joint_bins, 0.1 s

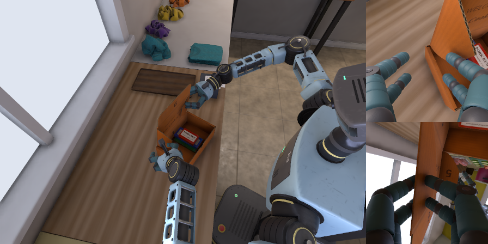R joints 105 61 -119 107 2 22 -22, 535 -87 182, 37 88 -28, -92 31 -24, 0, tips 19 -13 129, 19 3 127, -19 3 125, -19 -14 130. L joints 113 67 -115 132 -120 46 -36, 499 148 152, 63 -34 -69, -44 -90 4, 51, tips 18 34 131, 19 -33 131, -19 -33 131, -19 33 131. Torso joints 681. Base. Camera 254 394 846, 30 -49 -82, -86 -52 -1

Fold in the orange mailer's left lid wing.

104 136 149 137 133 122 99 0 128 128 128 128 128 128 128 128 128 128 128 128 126 129 128 126 142 127 125 119 129 127 129 128 128 128 128 128 128 128 128 128 128 128 128 128
